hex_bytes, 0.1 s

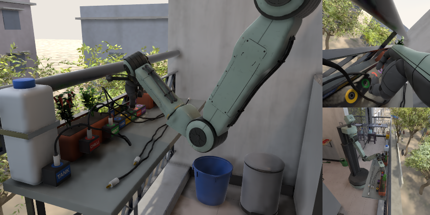R -123 303 1076, -2 97 25, -10 -25 96, 13, tips 22 34 129, 23 79 131, 8 52 90, -13 48 80. Base. Camera 371, 0 28 96, 100 0 0

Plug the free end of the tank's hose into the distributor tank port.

7F17FA7F287C7F0898E36800800800800800800800800800800800800800800800
